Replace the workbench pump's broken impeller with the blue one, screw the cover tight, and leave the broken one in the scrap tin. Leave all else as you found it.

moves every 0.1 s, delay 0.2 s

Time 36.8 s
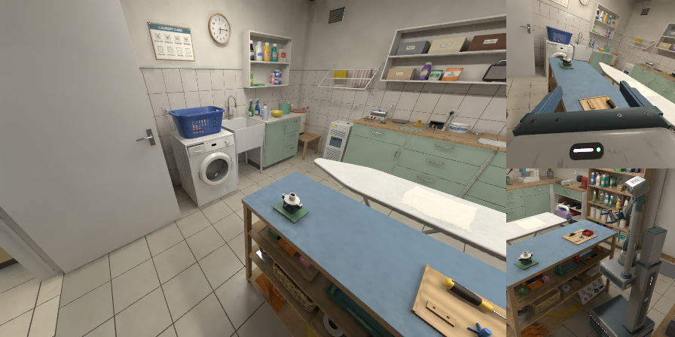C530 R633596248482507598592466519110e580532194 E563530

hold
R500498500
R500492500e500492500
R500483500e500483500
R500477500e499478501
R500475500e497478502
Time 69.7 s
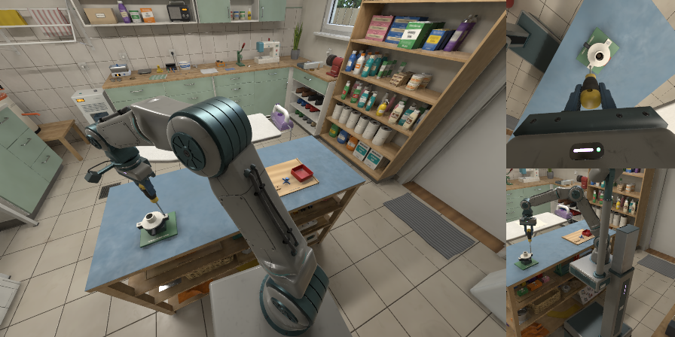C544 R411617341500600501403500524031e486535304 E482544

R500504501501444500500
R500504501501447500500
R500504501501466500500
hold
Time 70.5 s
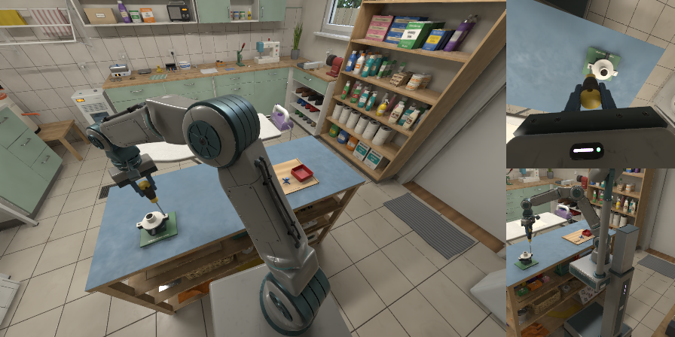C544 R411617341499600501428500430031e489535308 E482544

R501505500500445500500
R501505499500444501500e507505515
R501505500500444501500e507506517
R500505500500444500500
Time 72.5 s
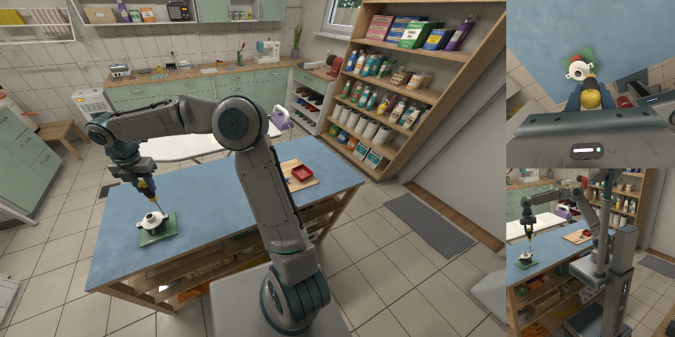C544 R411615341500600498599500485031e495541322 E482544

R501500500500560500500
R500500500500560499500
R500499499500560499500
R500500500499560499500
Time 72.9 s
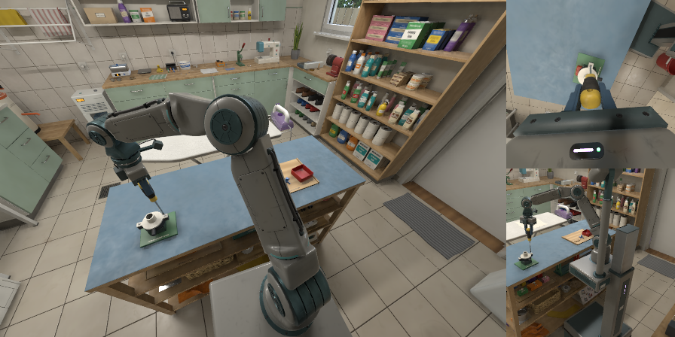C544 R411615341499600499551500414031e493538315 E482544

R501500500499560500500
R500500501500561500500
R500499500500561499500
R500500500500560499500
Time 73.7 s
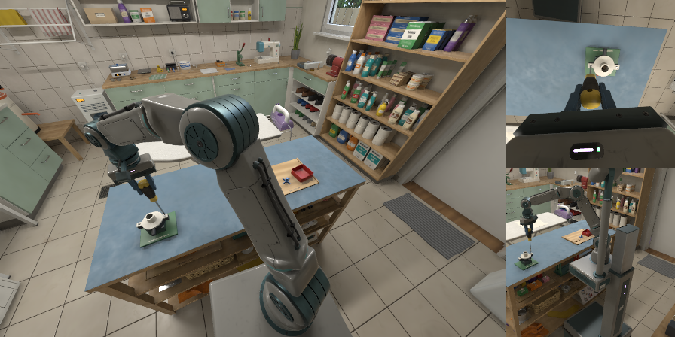C544 R411615341500600501405501469031e488535304 E482544

R500500500500560499500
R501500500500561499500
R501500500500561500500e496501495
R500501500500560500500
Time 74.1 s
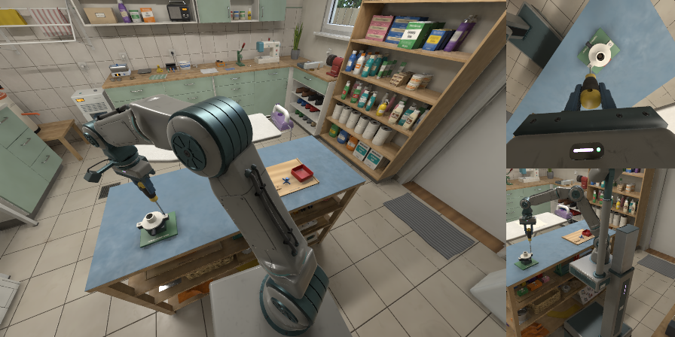C544 R411615341502600501417501555031e485535300 E482544

R500501500500560500500
R500501499500556500500
R500503500500536500500
R500505500
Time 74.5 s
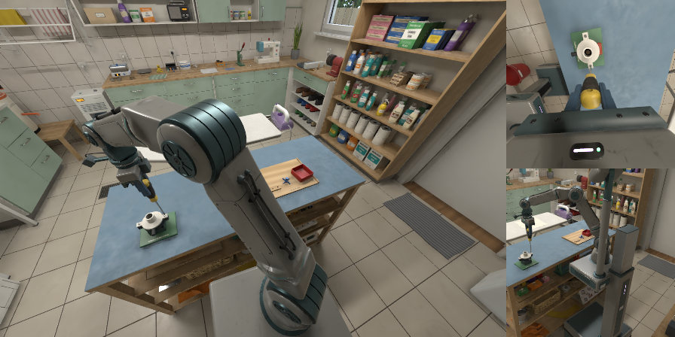C544 R411615341502600500490501600031e483535298 E482544

R500506500
R500505500
hold
hold
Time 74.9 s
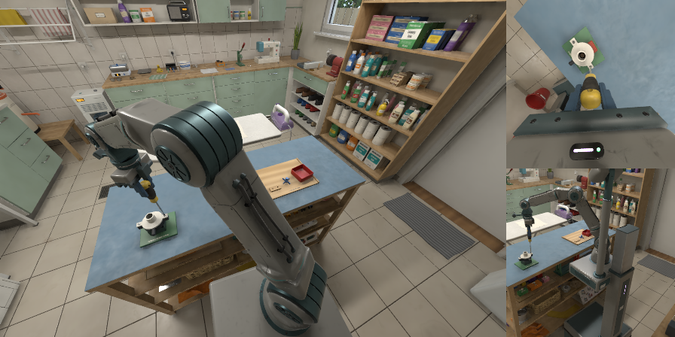C544 R411616341501600499512500599031e482535297 E482544

R500504500500475500500
R501504500500450500500
R501504501500440500500
R501505501500439500500
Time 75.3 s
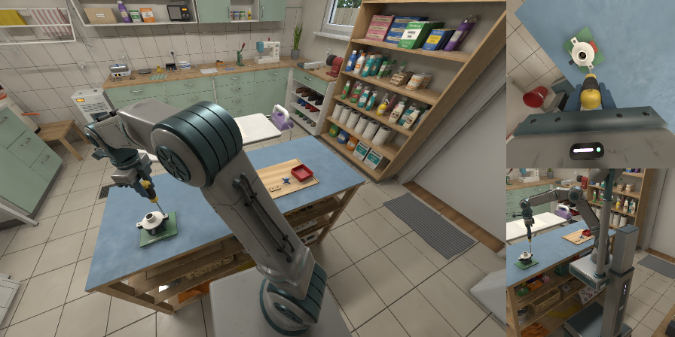C544 R411616341501600500488500599031e483535299 E482544

R501505501500438500500
R500505501500438500500
R500505501501439499500
R500505500501439500500
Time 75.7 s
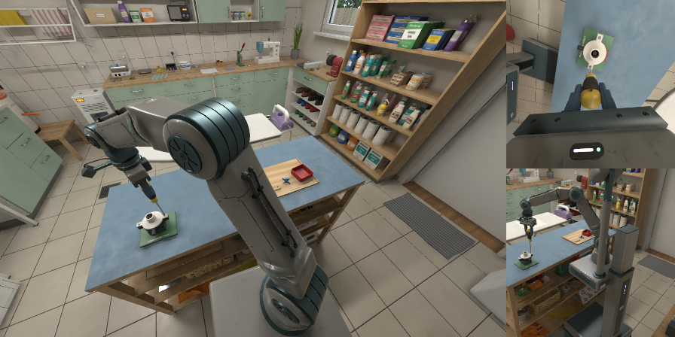C544 R411616341500600501415500553031e486535302 E482544

R501505501500438500500
R500505501500438500500
R500505501501438500500
R500505500501438500500e507503515
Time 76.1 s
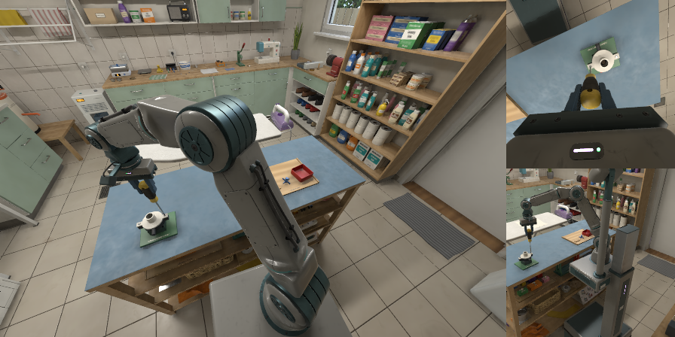C544 R411616341499600501406500467031e488535306 E482544

R500505501500439500500
R500505502500439500500
R500505501500438501500
R500505500501438501500
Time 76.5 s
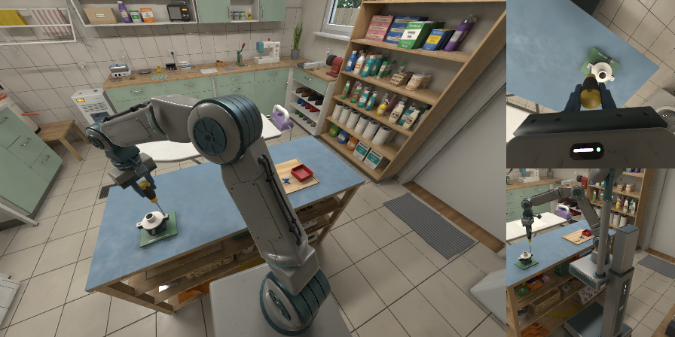C544 R411617341499600500467500406031e491537312 E482544

R500505500501439501500
R500505501500439501500
R500505501500438500500
R500505501500438501500
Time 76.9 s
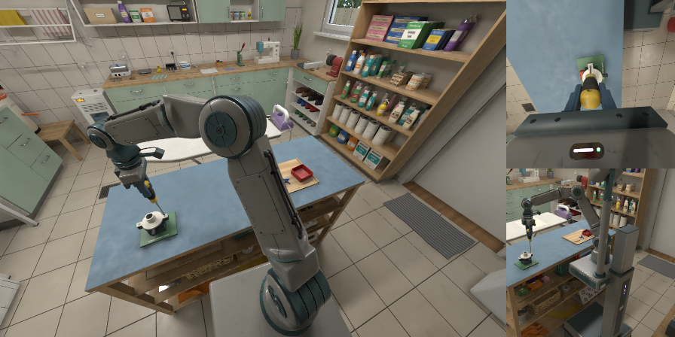C544 R411617341499600499553500415031e493539318 E482544

R500505501500438501500e505512522
R500504501500443501500e504513521
R500498501500463500500
R500493500500490500500
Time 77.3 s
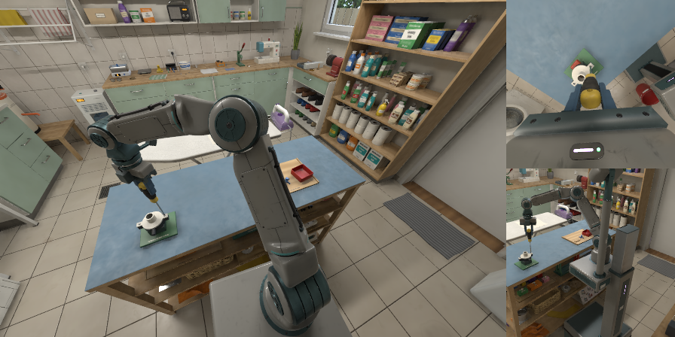C544 R411617341500600499599500488031e495543326 E482544

R500492500500522500500
R500496499500547500500
R500499500500558500500
R500500500500560499500
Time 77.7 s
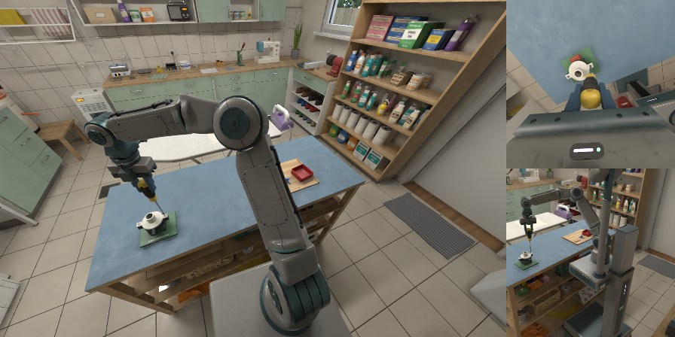C544 R411614341500600498599500485031e495541323 E482544

R500499500499560499500
R500500500499560499500
R500500500500560499500
R501500500500560499500
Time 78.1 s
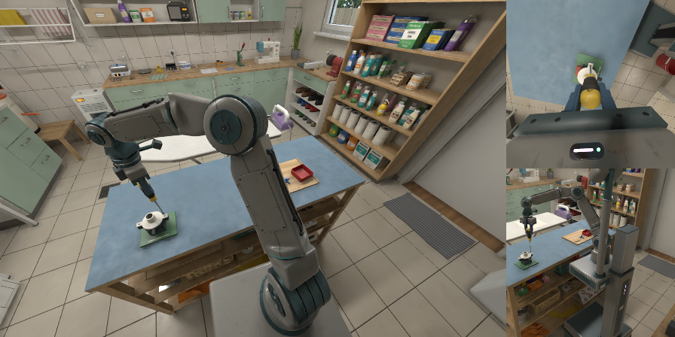C544 R411614341499600499550499414031e493538316 E482544

R500500500500560500500
R501500500500560500500
R501499500500560499500e496497491
R500500500500560499500
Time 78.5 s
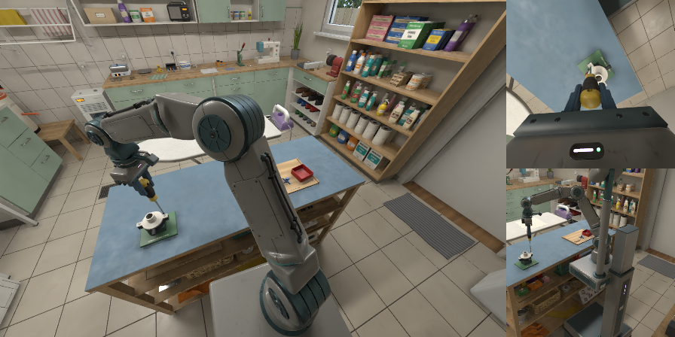C544 R411615341499600500464500407031e491535309 E482544

R500500501500561500500
R500500500500561500500
R501499499500560500500
R501500500500560500500
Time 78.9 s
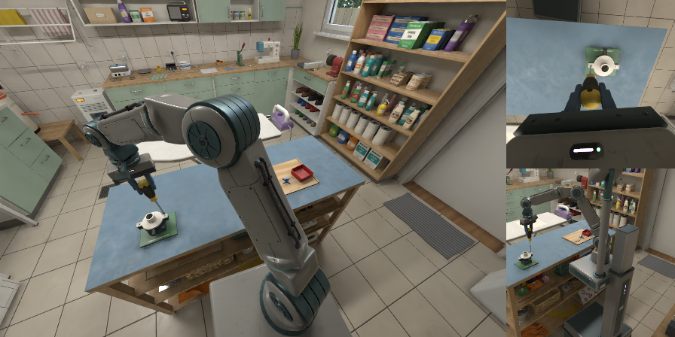C544 R411615341500600502405500470031e488535305 E482544

R500500500499560500500
R500500500499560499500
R500500500500560499500
R500500500500560499500
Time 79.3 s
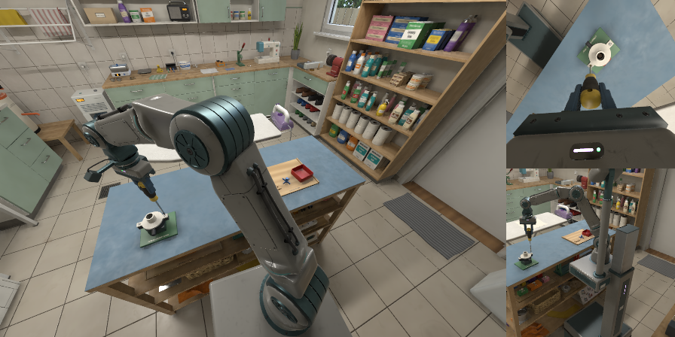C544 R411615341501600501417500555031e485535301 E482544

R500500500500561500500
R500502500500557500500
R500504500500535500500
R500505500500513500500
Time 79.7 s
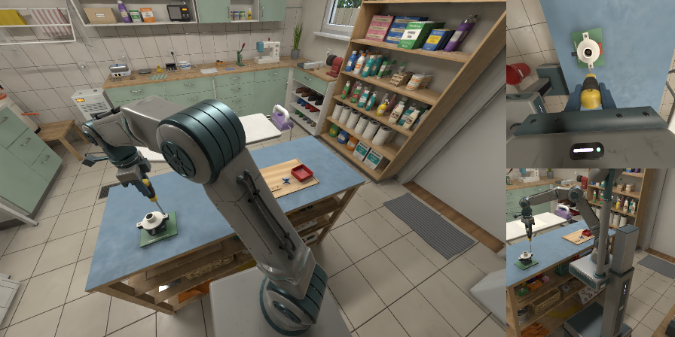C544 R411615341502600499491501600031e483535298 E482544

R501505500
R501505500
hold
R500505500
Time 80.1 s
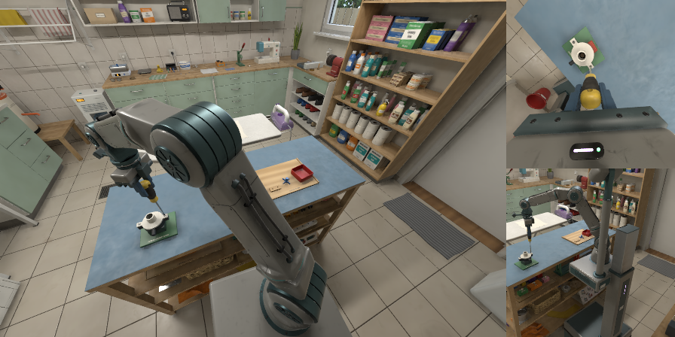C544 R411616341501600499512501599031e482535297 E482544

hold
hold
R500504500500475499500
R500504500500450500500
R501504500500439500500
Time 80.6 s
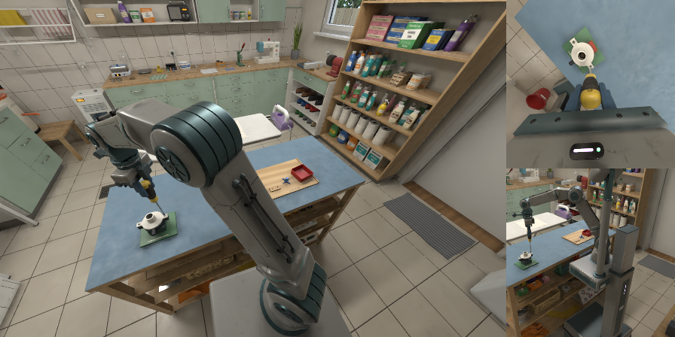C544 R411616341502600500499501600031e482535298 E482544

R501504500500438500500
R501504501500439500500e507501513
R501504501500439500500
R501504501500439500500
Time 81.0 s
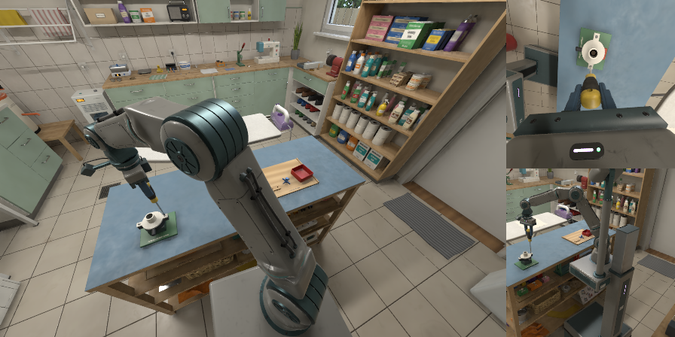C544 R411616341501600501422500562031e485535302 E482544

R500504500501438500500
R500504501501438500500
R500504501500439500500
R500504501500439500500
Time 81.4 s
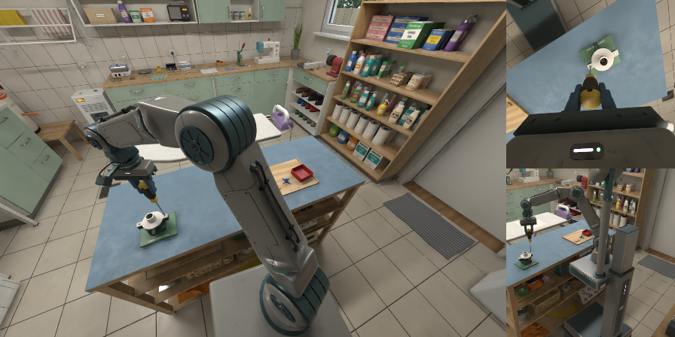C544 R411616341500600502403500477031e488535306 E482544

R500504501501438500500
R500504500501438500500
R500504501500439500500
R500504501500439500500e506507518
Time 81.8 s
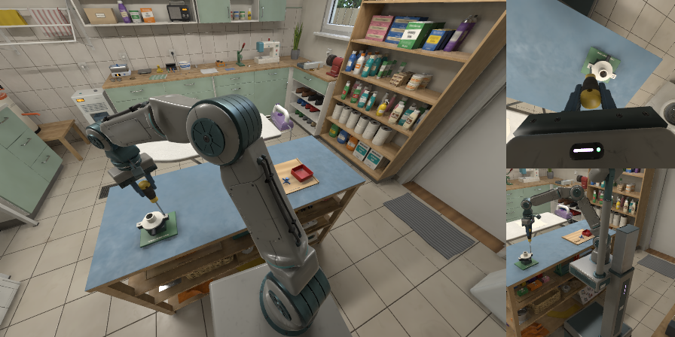C544 R411616341499600501457500410031e490536310 E482544

R500504501500439501500
R500504501500438501500
R500504500500438501500
R500504500500439501500
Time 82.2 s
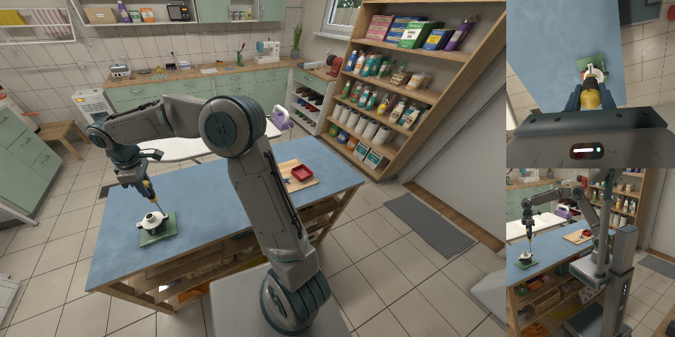C544 R411616341499600499553500415031e493538317 E482544

R500504500500439501500
R500504500500438501500
R500503501500442501500
R500498501499464501500
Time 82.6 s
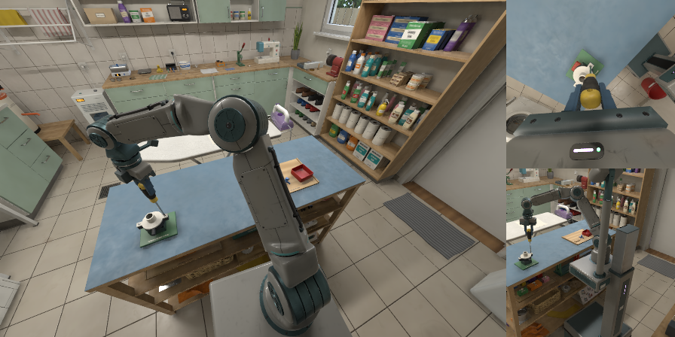C544 R411616341500600499597500478031e495542324 E482544

R500492501499490500500
R500492499500522500500e500496495
R500496499500547500500
R500500500500558499500
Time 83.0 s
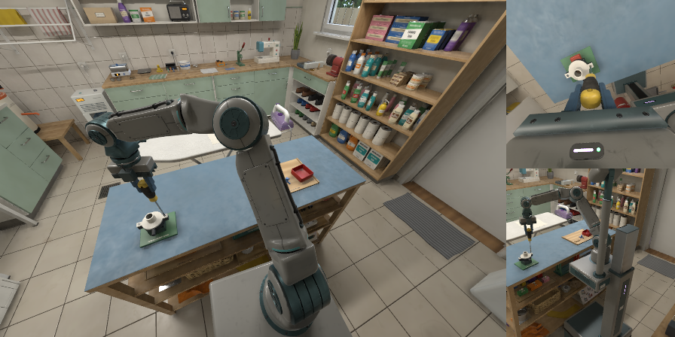C544 R411614341500600498600500495031e496543325 E482544

R500499500500560499500
R500499500500560499500
R501499500500560499500
R500500501500560499500
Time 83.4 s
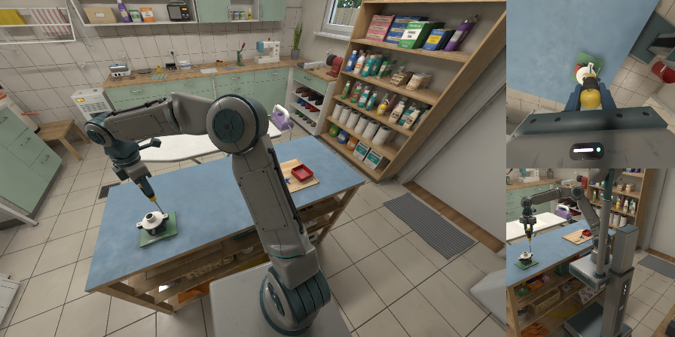C544 R411614341499600499560500420031e494539318 E482544

R500500500500560499500
R500500500500560500500
R501500500500560500500
R501500500500560499500
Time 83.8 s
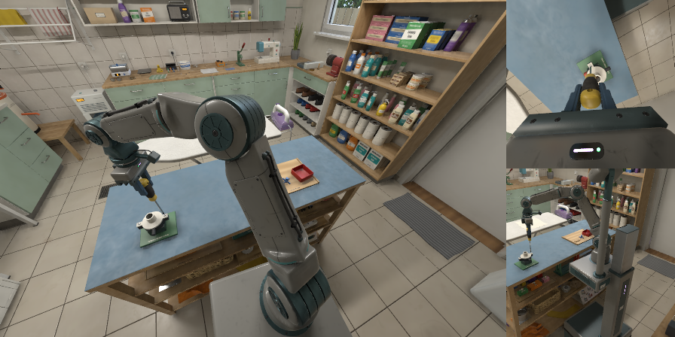C544 R411614341499600500475500403031e491536311 E482544

R500500500499560499500e495498492
R500500500500561500500
R501500500500561500500
R501499500500560500500
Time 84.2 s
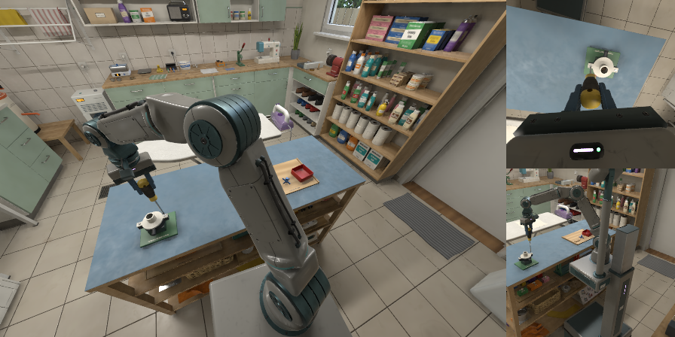C544 R411615341500600501409500459031e489535307 E482544

R500499500500560499500
R500500500500560499500
R500501500500560500500
R500500500500560500500
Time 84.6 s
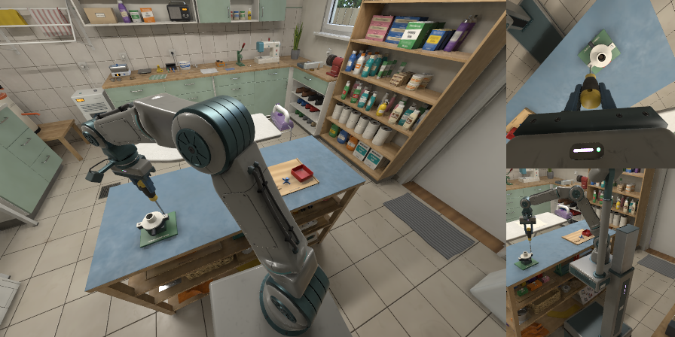C544 R411615341502600501411501545031e486535302 E482544

R501500500500561500500
R500500500500561500500
R500501499500556500500
R500503499500535500500
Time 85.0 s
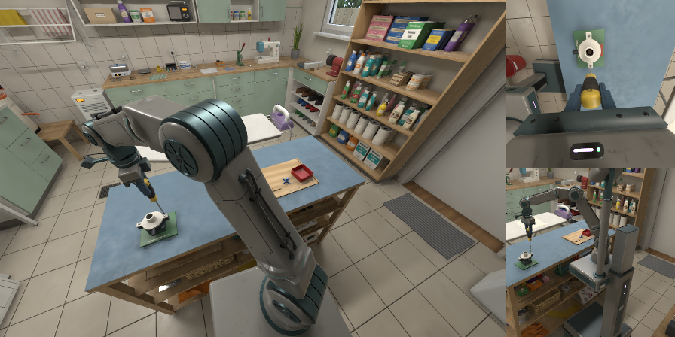C544 R411615341502600500480500598031e484535298 E482544

R500506500500513500500
R500505501
R500504500
hold
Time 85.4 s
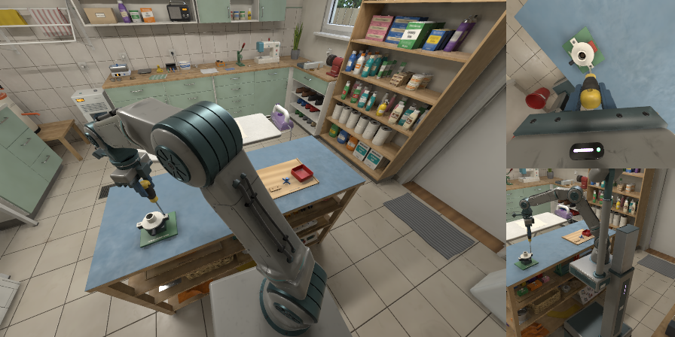C544 R411616341502600499512501599031e482535297 E482544

R500504500
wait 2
R500504500500475500500
R500504500500450500500e506501511
R501503501500440500500
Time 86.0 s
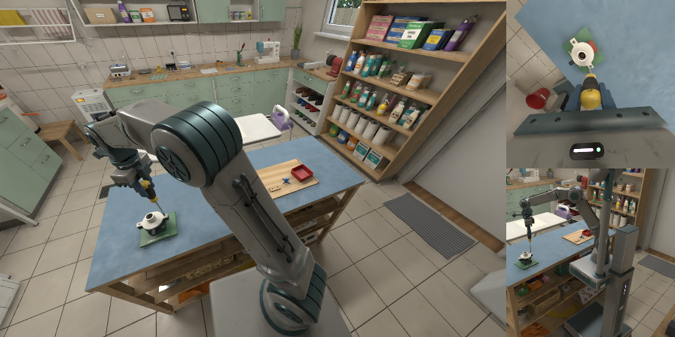C544 R411616341501600499508500600031e482535298 E482544

R501503501500439500500
R501504501500439500500
R500504501500438500500
R501504501500438500500
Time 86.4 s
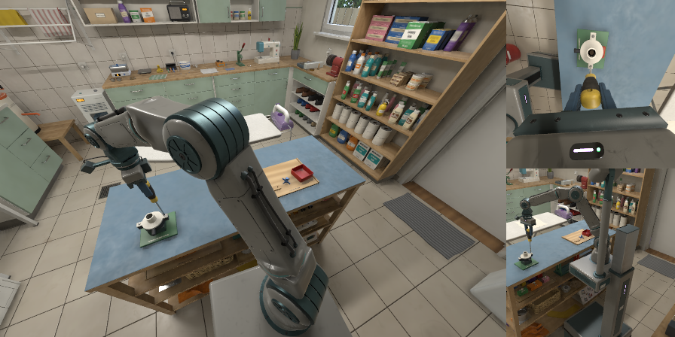C544 R411616341501600501429500571031e485535302 E482544

R500504501500439500500
R500504501501439500500
R500504501501439500500
R500504501500438500500
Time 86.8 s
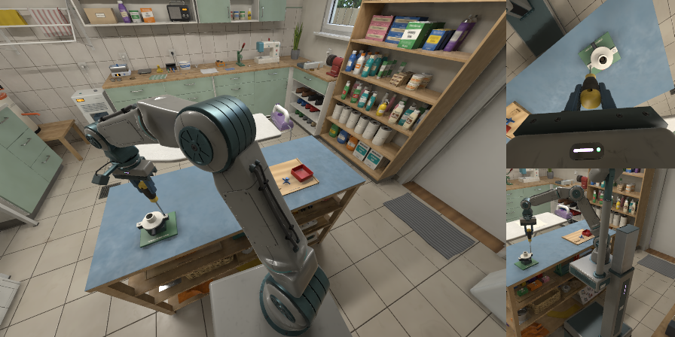C544 R411616341500600501401500489031e488535306 E482544

R500504501500438500500
R500504501501439500500
R500504500501439501500
R500504501500439501500e507506518
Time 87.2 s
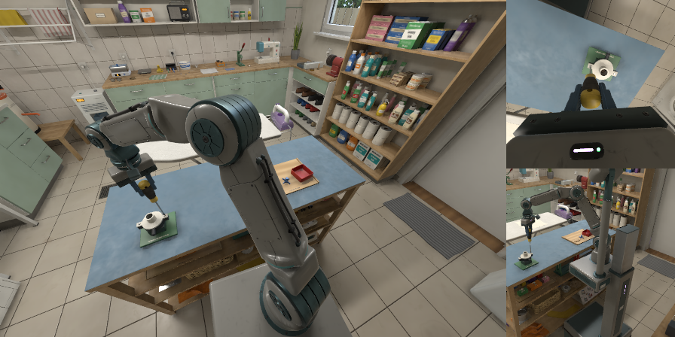C544 R411616341499600501447500415031e491536311 E482544

R500504501500439500500e507508520
R500504501500438501500
R500504500500438501500
R500504500500439501500
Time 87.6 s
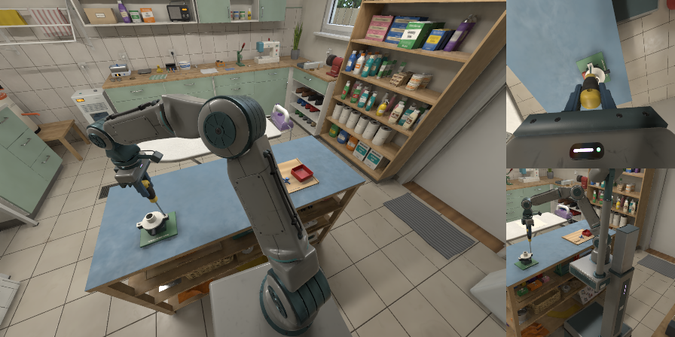C544 R411616341499600499533500406031e493539318 E482544

R500504500500439501500
R500504500500438501500
R500503501500442501500
R500498501499464501500
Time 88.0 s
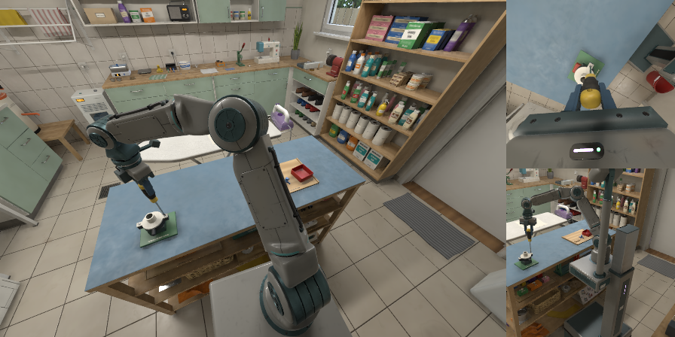C544 R411616341500600499594500467031e495542325 E482544

R500492501499490500500
R500492500500522500500
R500496499500547500500
R500499499500558499500e498490485
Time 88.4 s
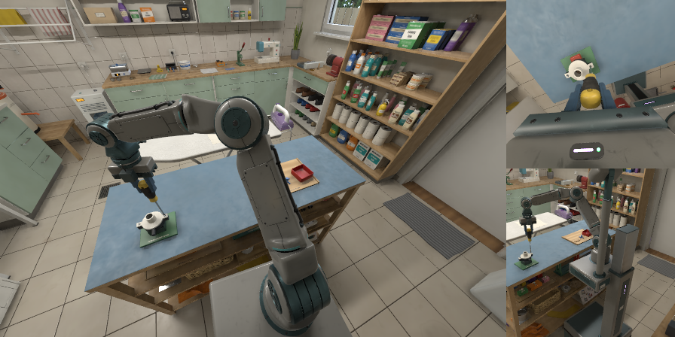C544 R411614341500600498600500504031e496543325 E482544

R500499500500560499500
R500500501500560499500
R500500500500560499500
R500500500500560499500
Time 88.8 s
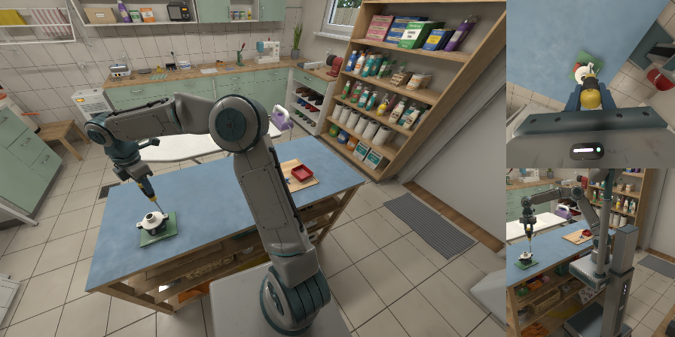C544 R411614341499600499568500427031e494539318 E482544

R500500500500560500500
R501499500500560500500
R501499500499561499500
R501500500499561499500
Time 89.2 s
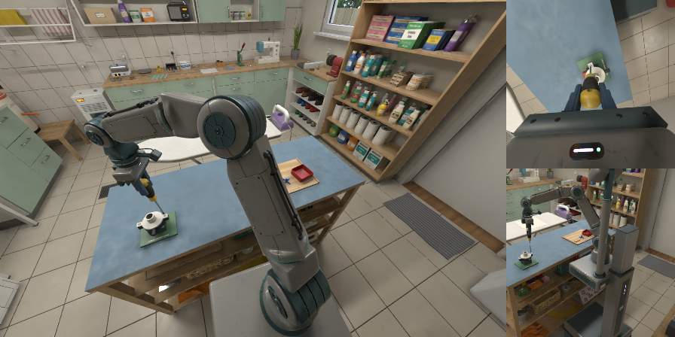C544 R411614341498600500486500401031e492536312 E482544

R500500501500560499500
R501500500500560500500e495499491
R501500500500560500500
R501500500500560499500
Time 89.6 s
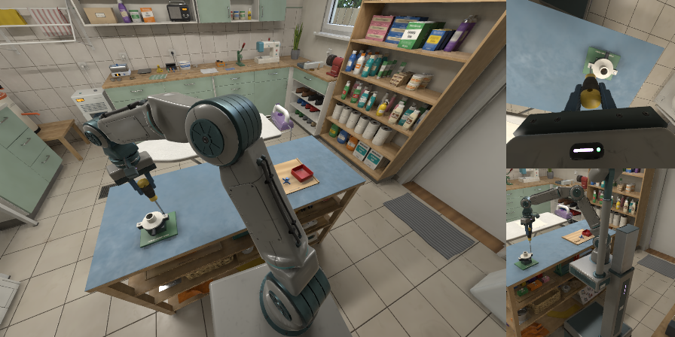C544 R411614341500600501414500449031e489535307 E482544

R500499500500560499500
R500500500500561500500
R500500500500561500500
R500500499500560500500
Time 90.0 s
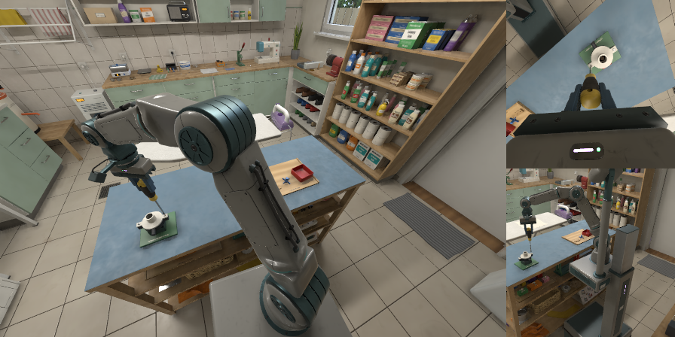C544 R411614341501600501406501535031e487535303 E482544

R500500500500560499500
R500500500500560499500
R500501500500556500500
R500504500500536500500
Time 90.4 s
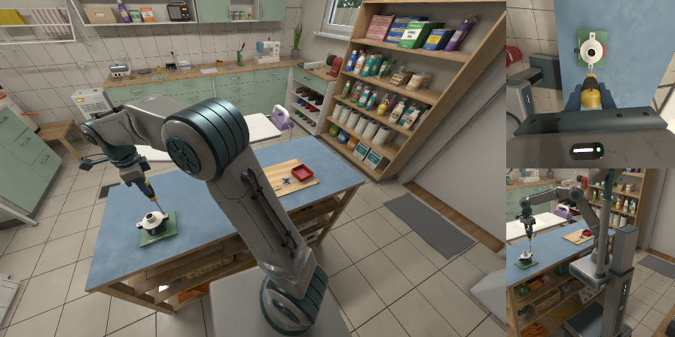C544 R411614341502600500469501595031e484535299 E482544

R501505500
R501505500500502500500
R501503500
R500504500
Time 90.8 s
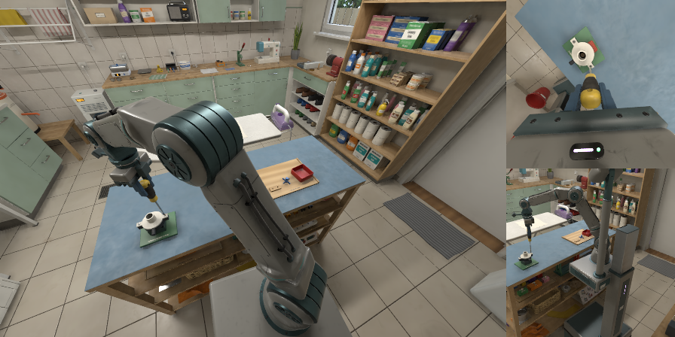C544 R411616341502600499512501599031e483535298 E482544

hold
hold
hold
R501504500500475500500
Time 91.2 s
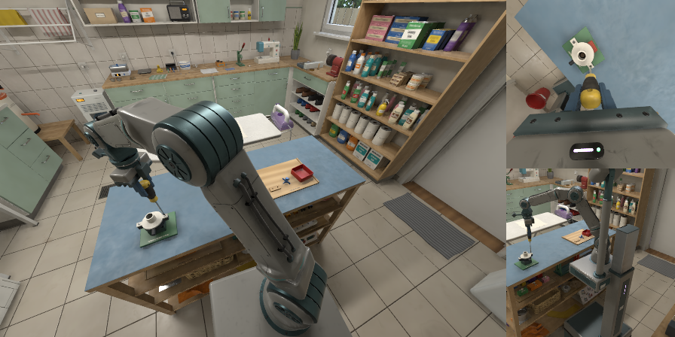C544 R411616341502600499512501599031e482535298 E482544

R501504501500450500500e506500511
R501503501500440500500
R501503501500439500500
R501504501500439500500
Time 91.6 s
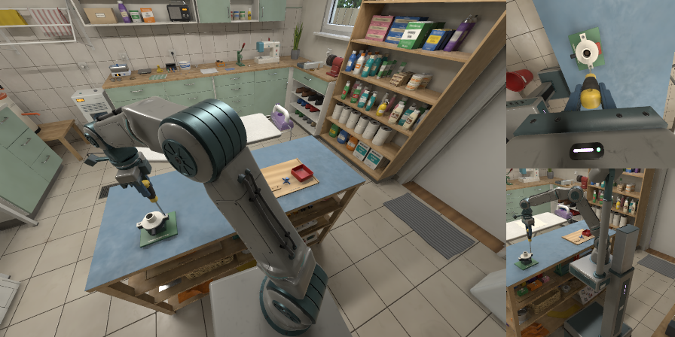C544 R411616341501600500447500585031e484535301 E482544

R500504501500439500500
R500504501500438500500
R500504500501438500500
R500504500501439500500
